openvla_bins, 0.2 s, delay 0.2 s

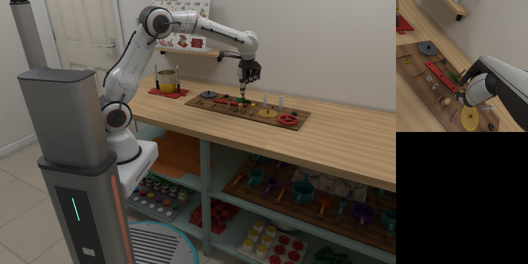R 227 -211 1470, 3 88 48, 24 -47 85, 8, tips 21 45 177, 22 88 178, 9 62 106, -14 57 94, -30 56 85. Base. Camera 1495, -3 -88 -48

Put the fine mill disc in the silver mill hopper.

154 141 119 128 128 128 16 128 128 128 128 128 128 128 128 128 128 128 128 128 128 128 128 128 128
